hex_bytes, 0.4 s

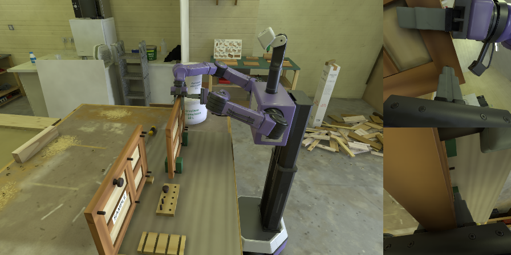R -75 582 1208, -3 93 -38, 100 0 -9, 28. L -18 551 1311, -99 0 10, 5 -87 50, 0. Base. Camera 866, 0 51 86, 100 0 0

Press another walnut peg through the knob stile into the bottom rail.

800800800800800800CE580A7FB74E800800800FFF800800800
